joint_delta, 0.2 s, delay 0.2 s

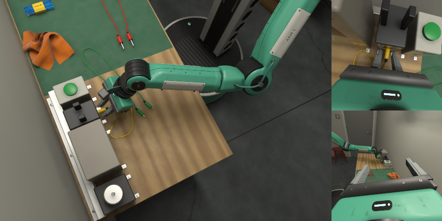R joints -15 45 50 121 -53 74 -68, 410 -430 1218, 55 83 -8, 79 -48 38, 110. L joints 39 19 -42 80 -156 66 25, 751 136 853, 58 -13 -81, -21 -98 1, 28. Torso joints 705. Base. Camera 831 419 1706, -27 -17 -95, -77 63 11

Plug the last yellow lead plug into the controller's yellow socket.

R500500500501500500500500 L489538499574547522462505
